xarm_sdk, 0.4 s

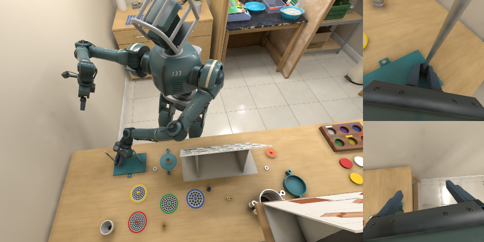R 360 -388 318, 31 -40 -86, -79 -61 0, 110. L 530 -169 27, 71 -19 -68, -25 -97 0, 19. Base. Camera 687 371 983, -49 -27 -83, -41 91 -6
right.set_servo_cartesian([359.9, -388.5, 318.2, 179.9, -30.7, -52.2])
right.set_gripper_position(850)
left.set_servo_cartesian([530.4, -168.6, 27.2, 179.8, -47.4, -14.6])
left.set_gripper_position(149)
base.move(0.0, 0.0, 0.0)

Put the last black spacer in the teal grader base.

right.set_servo_cartesian([359.8, -388.3, 318.1, 179.9, -30.7, -52.2])
left.set_servo_cartesian([530.1, -169.5, 28.1, 179.8, -47.4, -14.6])
left.set_gripper_position(281)
base.move(-0.1, 0.1, 0.0)
